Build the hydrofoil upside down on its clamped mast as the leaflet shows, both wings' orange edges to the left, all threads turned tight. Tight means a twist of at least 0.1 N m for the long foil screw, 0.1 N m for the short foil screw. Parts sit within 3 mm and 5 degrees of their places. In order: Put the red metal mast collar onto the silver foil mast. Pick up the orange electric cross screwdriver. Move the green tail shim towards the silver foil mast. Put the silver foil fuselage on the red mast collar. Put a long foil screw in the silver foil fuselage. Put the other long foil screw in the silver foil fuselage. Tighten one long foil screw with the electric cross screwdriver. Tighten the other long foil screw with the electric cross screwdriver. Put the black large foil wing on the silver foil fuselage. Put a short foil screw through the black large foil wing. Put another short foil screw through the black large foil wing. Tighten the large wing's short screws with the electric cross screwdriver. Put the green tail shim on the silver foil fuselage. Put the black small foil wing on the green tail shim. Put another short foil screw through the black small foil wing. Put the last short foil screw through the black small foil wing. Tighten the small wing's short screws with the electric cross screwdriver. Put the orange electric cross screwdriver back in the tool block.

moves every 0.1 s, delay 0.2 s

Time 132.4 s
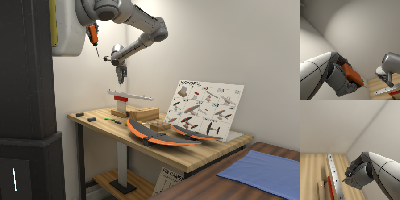C510 R448541653501600506511494599003t517540635i526560636m507558635r489544569e507464566 L407462633515592537446539425036t514477634i525426635m507425635r489432631e302397580

Lt501462487
Lt501462487
Lt501462487
R499500499 Lt501462487
R496502500 Lt501462487
R493505500 Lt501462487
R492506501 Lt501462487
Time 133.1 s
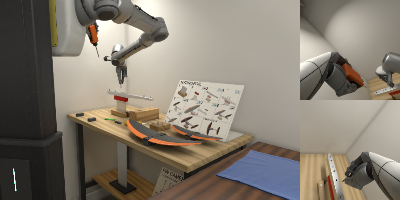C510 R448541653501600506511494599003t517540635i526560636m507558635r489544569e507464566 L407462633515592537446539425036t514477634i525426635m507425635r489432631e302397580

R492507501 Lt501462487
R493506501 Lt501462487r500502500
R494506500 Lt501462487
R496504500 Lt501462487
R498503499 Lt501462487r501500500
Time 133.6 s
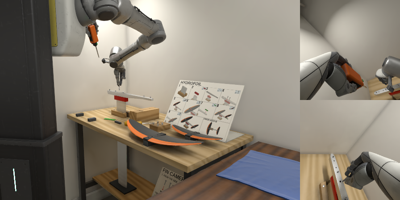C510 R445544654501600506511494599003t517540635i526560636m507558635r489544569e505467568 L407462633515592537446539425036t514477634i525426635m507425635r489432631e302397580

R500501499 Lt501462487
Lt501462487
Lt501462487r500501499
Lt501462487r500502499
Lt501462487r500503499
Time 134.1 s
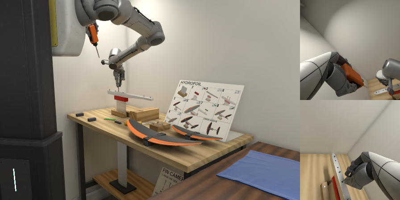C510 R444546654501600506511494599003t517540635i526560636m507558635r489544569e503469568 L407462633515592537446539425036t514477634i525426635m507425635r489431631e302397580

Lt501462487
Lt502462487
Lt502462487
R500499498 Lt502462487
R500500498 Lt502462487
Lt502462487
R500501499 Lt502462487
R500501499e496498503 Lt502462487
R500501498e497498502 Lt502462487
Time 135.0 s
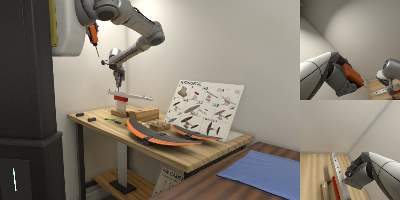C510 R444547654501600506511494599003t517540635i526560636m507558635r489544569e503469568 L407462633515592537446539425036t514477634i525426635m507425635r489432631e302397580

R500500498e497500502 Lt502462487r500502500
R500501498e497503501 Lt502462487
R500501499e497504501 Lt502462487r500501500
R500502499 Lt502462487r501499500
R500502499 Lt502462487
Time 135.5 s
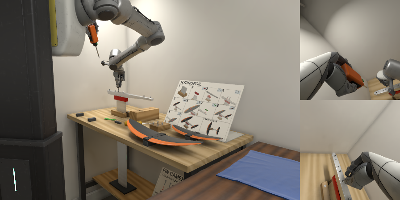C510 R444548654501600506511494599003t517540635i526560636m507558635r489544569e503468568 L407462633515592536446539425036t514477634i525426635m507425635r489432631e302397580

Lt502462487r501500500
Lt502462487r500502499
Lt502462487
Lt502462487
Lt502462487r500502499
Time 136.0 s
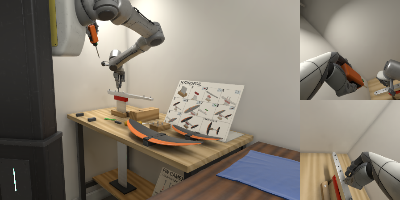C510 R444549654501600506511494599003t517540635i526560636m507558635r489544569e503469568 L407462633515592537446539425036t514477634i525426635m507425635r489431631e302397580

Lt502462487
R500500498 Lt502462487
R500501498 Lt502462487
R499502499 Lt502462487
R499503499 Lt502462487
R500503499 Lt502462487
R500503498 Lt502462487m499515494
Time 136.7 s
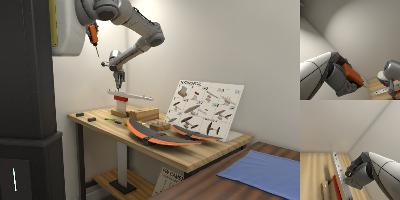C510 R444550654501600506511494599003t517540635i526560636m507558635r489544569e503470568 L407462633515592537446539425036t514477634i525426635m507425635r488432631e302397580

R500502498 Lt502462487
Lt502462487
Lt502462487
R499499499 Lt502462487
Lt502462487
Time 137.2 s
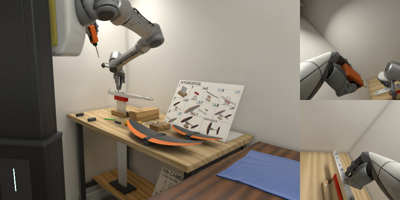C510 R444551654501600506511494599003t517540635i526560636m507558635r489544569e502471568 L407462633515592537446539425036t514477634i525426635m507425635r488432630e302397580

Lt502462487
Lt502462487r501501500
Rt500502500r500500499 Lt502462487
Rt500501500i500499500r500500499 Lt502462487
Rt500499500i500501500m500501500r500500501 Lt502462487r500502500
Rr500500501 Lt502462487
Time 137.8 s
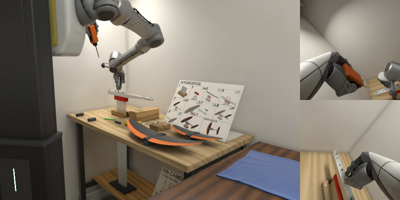C510 R444551654501600506511494599003t517539635i526560636m507558635r489544569e502471568 L407462633515592537446539425036t514477634i525426635m507425635r489432631e302397580

Rt500499500i500501500m500501500 Lt502462487r500501500
Rt500499500i500502500m500502500 Lt502462487r501499500
Rt500497500i500503500m500504500 Lt502462487
Rt499494500i500506500m500508500 Lt502462487r500501500
Rt499493500i500507500m500509500r500500501 Lt502462487r500502499
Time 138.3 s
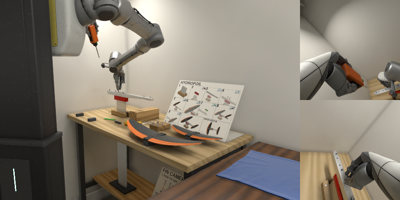C510 R444551654501600506511494599007t516538635i526562636m507560635r489544569e502471568 L407462633515592537446539425036t514477634i525426635m507425635r489431631e302397580

Rt499496500 Lt502462487
Rr500500501 Lt502462487r501501500
Rr500500501 Lt502462487r501502500
Lt502462487
Lt502462487r500499500
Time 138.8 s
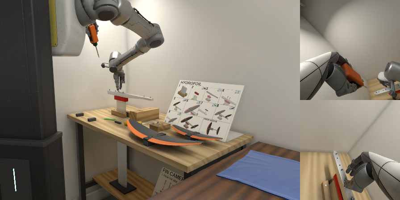C510 R444551654501600506511494599022t515531635i526569636m507570635r489544570e502471568 L407462633515592537446539425036t514477634i525426635m507425635r489432631e302397580

R500497498 Lt502462487
R501487495500498500500 Lt502462487
R504478489500495500500 L501499498t502462487r500502499
R512481471500487500500e529481484 L510507500498500501500t502462487r500503499
R520491453499478500500e543480471 L521517503495501502500t502462487
R526498441499472500500e549481461 L535528506492501504500t502462487
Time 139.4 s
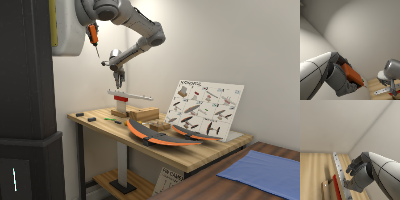C510 R445546651501600506506494600022t515531635i526570636m507570635r489544571e509466565 L407463634515592536446538425036t514477634i525426635m507425635r489432631e304397581

R528501438499471500500 L544536508491501505500t502462487r501501500
R528501437499470500500 L549541510490502505500t502462487
R526500437498470501500 L549544510489502505500t502462487e564517519
R525500436498469501500 L548544511489502505500t502462487r500501500e568518514
R524499436498469500500 L548543510489502505500t502462487e569521509
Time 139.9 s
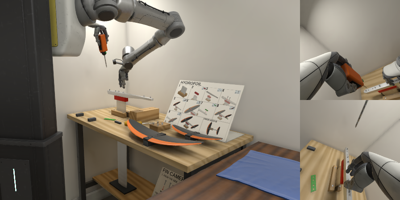C510 R458545622499600506459494591022t515531635i526570636m507570635r489544571e532457543 L427481638508598520442521422036t514477634i525426635m507425635r489432631e330402591

R525500436498470500500 L546542509490501504500t502462487e567525505
R525500437498470500500 L542538509491501504500t502462487r501500500
R525500437498470500500 L533529507493501503500t502462487
R524500438498470500500 L522519505495501502500t502462487
R523500438498470500500e495463497 L509508503t502462487
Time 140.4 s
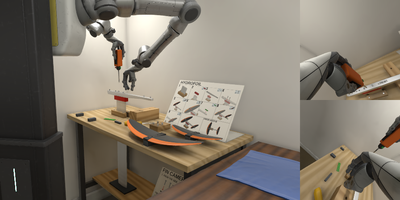C510 R471545591497600505418495557022t515531635i526570636m507570635r489544571e541438526 L450503643499600500439500421036t514477634i525426635m507425635r489432631e361413593

R523502438498469499500e498477493 Lt502462487
R524509437497469499500e502493490 L498498499t502462487
R525518438497468499500e505506490 Lt502462487
R525525441497468499500e506517492 Lt502462487
R524531444498469499500e507525492 Lt502462487
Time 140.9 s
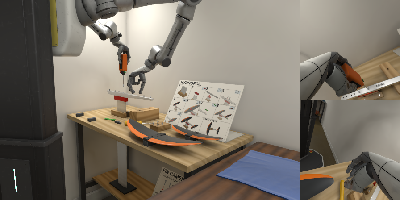C510 R483547560496600503400496508022t515531635i526570636m507570635r489544571e542430518 L454507644498600497438497421036t514477634i525426635m507425635r489432631e365416592

R522534445498470499500e507531491 Lt502462487
R521535446498470499500e506533492 Lt502462487
R520533449498471499500e505529493 Lt502462487
R519530454499474499500e503528494 Lt502462487
R515523464499480499500e503522493 Lt502462487
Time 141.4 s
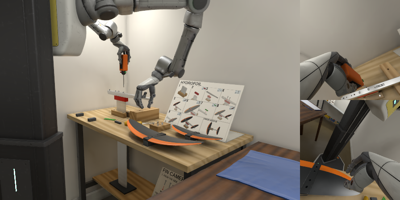C510 R495563533496600500410497456022t515531635i526570636m507570635r489544571e546443511 L455508644498600497438497421036t514477634i525426635m507425635r489432631e365416592

R510516474499486499500e502517495 Lt502462487
R505508486499492499500e500509501 Lt502462487
R501503494e500505502 Lt502462487
Lt502462487
Lt502462487
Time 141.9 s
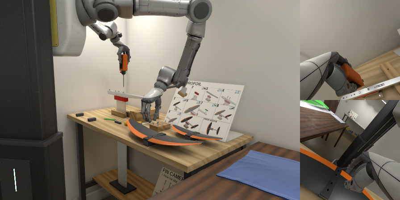C510 R501572519497600498425497433022t515531635i526570636m507570635r489544571e547449509 L455507644498600497438497421036t514477634i525426635m507425635r489432631e365416592

Lt502462487
Lt502462487
Lt502462487
Lt502462487
R498499500 L497498498t502462487
R497499500 L496498499t502462487
Lt502462487m499515495r500501499
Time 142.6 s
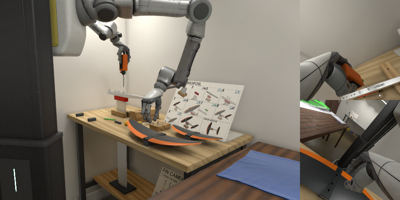C510 R501572519497600498425497433022t515531635i526570636m507570635r489544571e547450509 L455507644498600497438497421036t514477634i525426635m507425635r489432631e365416592

Lt502462487
Lt502462487r500502499
Lt502462487r500503499
Rt500498500i500504500 Lt502462487
Rt497482502i501523500m500513501r500500506 Lt502462487
Rt493458498i501549492m500538497r498509528 Lt502462487
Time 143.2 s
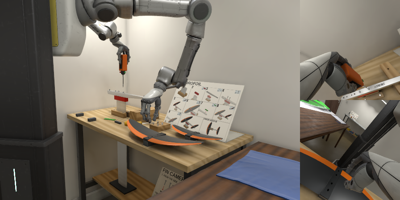C510 R501572519497600498425497433022t515531635i526570636m507570635r489544571e547450509 L454507644498600497438497421036t514477634i525426635m507425635r489432631e365416592

Rt492445488i499559480m500556487r497548548 Lt502462487
Rt494453481i498546477m499552479r495587533 Lt502462487
Rt497470482r498584506 Lt502462487
Ri499509493r503550487 Lt502462487
Rm500507495r504518490 Lt502462487r501502500
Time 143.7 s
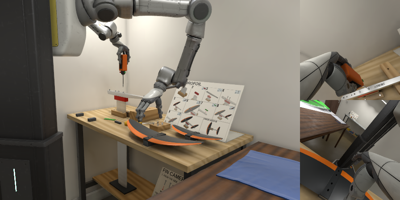C510 R501572519497600498425497433104t507476626i525638616m507632620r484611622e547450509 L454507644498600497438497421036t514477634i525426635m507425635r488432631e365416592

Rt500497496r504506496 Lt502462487
Lt502462487r500501500
Rt500501500i500496504m500495504r501496504 L498502498t502462487r500499500
Rt501505503i500492507m500491508r500492507 L499508497t502462487
Rt501508507i500490509m500490509r500490509 L499513497t502463487r501501500
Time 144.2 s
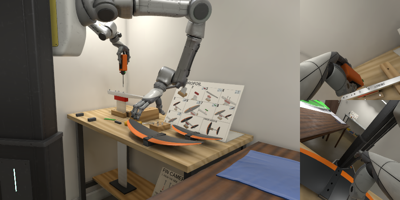C510 R501572519497600498425497433104t506461615i525642612m506642613r489643609e547450509 L454508644498600497438497421036t514477634i525426635m507425635r489432631e365416593

Rt501506504i500495505m500495504r500495504 L499513497t502463487r501503499
Rt500504504i500495504m500497503r500496504 L498511498t502463487m500515494r500502499e505509501
Rt500503504i500497502r500498502 L498507498t502463487r500501500
Rt500502501i500499500m501500500 L498504498t502463487r500501500
Rt500499500i500500501m500499500 L498504498t502463488
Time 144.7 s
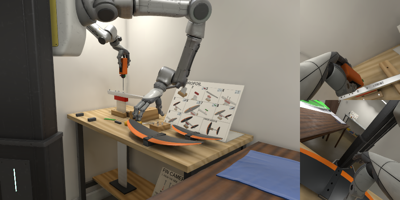C510 R501572519497600498425497433104t506469622i525631622m506632623r489632619e547450509 L454514643498600497438497421036t514477634i525426635m507425635r489432631e366420594

Rt500501501i500500501 L498505499t502463488r501500500
Rt500501501i500499501 L498507499t502463488
Rt500499500 L498509499t502463488
Rt500499500 L498510499t502463488r500501499
L498510499t502463488
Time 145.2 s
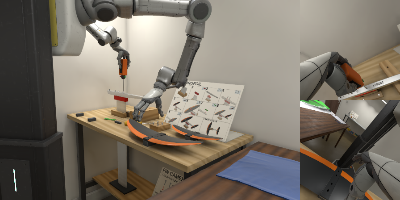C510 R501572519497600498425497433104t506471624i525631623m506631623r489631619e547450509 L454515643499600498438497421036t514477634i525426635m508425635r489432631e366421594

L498511499t502463488r500502499
Rt500501500 Lt504462487m498512497r500503500
L497512498t504462487
Rt500501500 Lt504462487
L497513498t504463487r500501500
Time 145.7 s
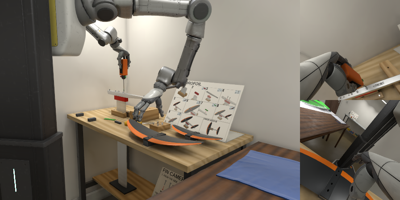C510 R501572519497600498425497433104t506470624i525630623m506631623r489631619e547450509 L455515644499600498438498421036t514477634i525426635m507424635r489432631e366422594

Lt504463487m500513496
L497514498t504463487
Lt504463487
Lt504463488r501500500
Lt504463488
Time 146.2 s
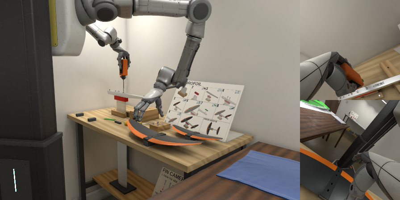C510 R501572519497600498425497433104t506471624i525630623m506631623r489631619e547450509 L455516644499600498438498421035t514476633i525425635m507424635r488432631e366423594

Lt504463488
Lt504463488
Lt504464488
Lt504464488
Lt504463488
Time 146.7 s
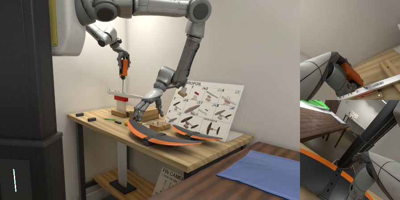C510 R501572519497600498425497433104t506471624i525630623m506631623r489631619e547450509 L455516644499600498438498421036t514476634i525425635m507424635r489432631e366423594

Lt504463488
Lt504464488
Lt504463488
Lt504463488
Lt504463488
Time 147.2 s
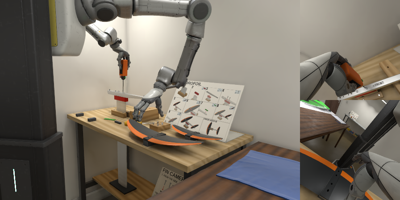C510 R501572519497600498425497433104t506471624i525630623m506631623r489631619e547450509 L455516644499600498438498421036t514476634i525425635m507424635r489432631e366423594

Lt504464488
Lt504463488
Lt504463488
Lt504463488
Lt504463488
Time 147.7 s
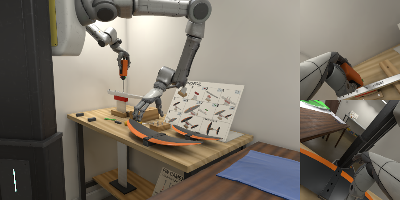C510 R501572519497600498425497433104t506471624i525630623m506631623r489631619e547450509 L455517644499600498438498421036t514476634i525425635m507424635r489432631e366423594

Lt504463488
Lt504463488
Lt504463488
Lt504463488
Lt504463488
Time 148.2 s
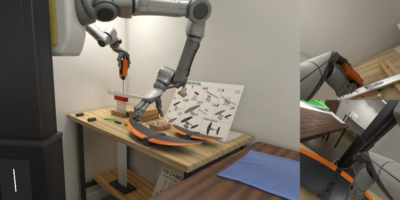C510 R501572519497600498425497433104t506471624i525630623m506631623r489631619e547450509 L455517644499600498438498421036t514476634i525425635m507424635r489432631e366423594

R500499501 Lt504463488
Lt504463488
Lt504463488
R499500500 Lt504463488
Lt504463488
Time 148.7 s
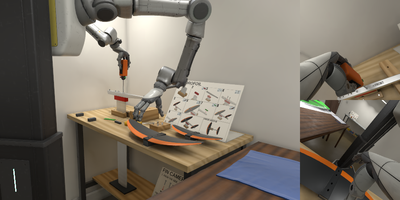C510 R501572519497600498425497433104t506471624i525630623m506631623r489631619e547450509 L455517644499600498438498421036t514476634i525425635m507424635r489432631e366423594

Lt504463488
Lt504463487
Lt504463488
Lt504463488r500499500
Lt504463488r500498500
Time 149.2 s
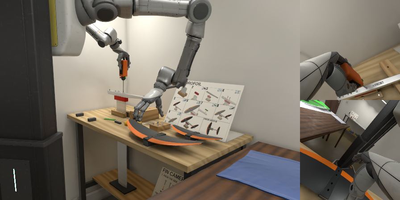C510 R501572519497600498425497433104t506471624i525630623m506631623r489631619e547450509 L454517644499600498439498421036t514476634i525424635m507424635r489433631e366423594

Lt504463488i499521494
Lt504463488r501499500
Lt504463488r501500500
Lt503464488
Lt503464488
L498507497t503464488
L498506497499501500500t503464488
Lt503464488
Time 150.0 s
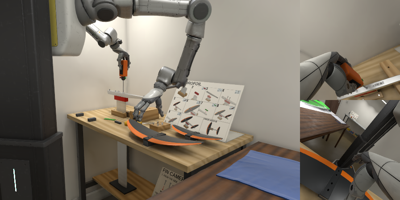C510 R501572519497600498425497433104t506471624i525630623m506631623r489631619e547450509 L454517644499600498440498420036t514476634i525424635m507424635r488433631e366423594

L498505497500500500500t503464488
L498504497500500501500t503463488
L498504497499500501500t503464488
L498503498499500500500t503464488
L498502498500500500500t503463488
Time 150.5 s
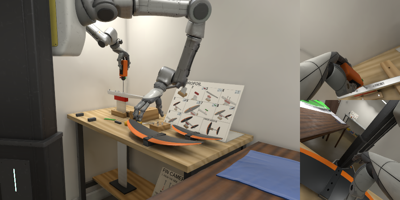C510 R501572519497600498425497433104t506471624i525630623m506631623r489631619e547450509 L455517644499600498442497418036t514476634i525424635m507424635r489432631e366423594

L498501497500499500500t503463488
Lt503463487
L498500498500499500500t503464487
L498498498500499500500t503464487
L498496498t503464487
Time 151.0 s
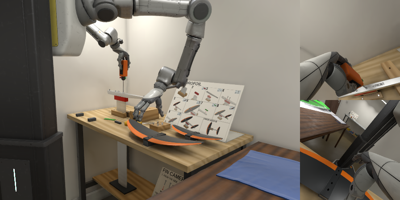C510 R501572519497600498425497433104t506471624i525630623m506631623r489631619e547450509 L454517644499600498444498417036t514476634i526424635m507424635r489432631e366423594

L498493498500499500500t503464488
L496489500500500500500t503464488m499514496
L494486503500501500500t503463487e502491497
L487488511499503501500t503463488
L480491520500505501500t503464487
